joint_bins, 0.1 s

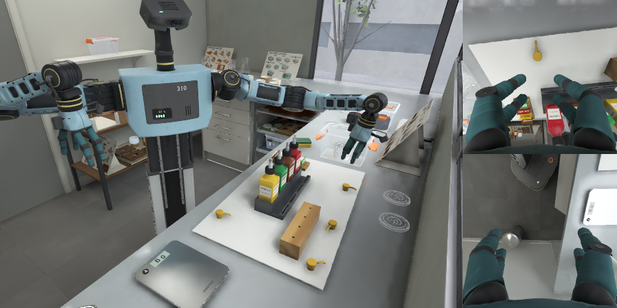R joints 99 93 -70 141 113 -108 18, 281 -298 303, 0 0 -100, 83 56 0, 112, tips 19 -66 131, 19 66 131, -19 66 131, -19 -66 131. L joints 44 69 -22 54 -114 110 -87, 393 620 168, -15 -12 -98, 49 -87 3, 41, tips 18 29 132, 19 -29 131, -19 -29 131, -19 29 131. Torso joints 819. Base. Camera 1114 -192 667, -82 35 -45, 39 92 0

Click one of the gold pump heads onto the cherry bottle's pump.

128 128 128 128 128 128 128 255 128 128 128 128 128 128 128 128 128 128 128 128 116 127 129 129 133 118 133 94 128 128 128 128 128 128 128 128 128 128 128 128 128 128 128 128
